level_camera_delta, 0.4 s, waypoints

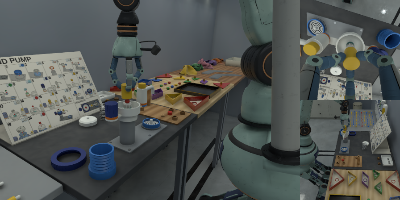R -65 170 654, 1 100 1, -74 1 -67, 26, tips 0 -18 144, 19 11 145, -19 12 145. Base. Camera 376, 1 31 95, 100 -4 0

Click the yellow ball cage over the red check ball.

R501503500499500501509t500535473i454476454m545474455
